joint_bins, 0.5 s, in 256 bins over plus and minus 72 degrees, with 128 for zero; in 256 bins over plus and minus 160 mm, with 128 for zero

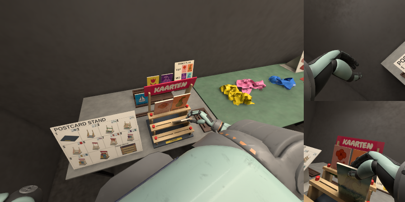R joints -46 10 32 125 130 -62 -34, 203 -355 251, 56 56 -61, 80 -17 58, 3, tips 13 30 105, 20 47 105, 5 44 106. L joints 36 14 60 124 111 -155 32, 402 424 441, 49 -14 -86, -83 23 -51, 20, tips 12 -23 105, 20 -56 106, 5 -56 106. Torso joints 411. Base. Head -30 50. Camera 60 -38 739, 55 -32 -77, -50 -87 0

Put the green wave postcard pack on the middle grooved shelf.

132 166 119 133 90 150 190 0 128 128 128 128 128 128 128 128 128 128 128 128 128 128 128 128 63 128 128 128 128 128 128 128 128 128 128 128 128 128 128 128
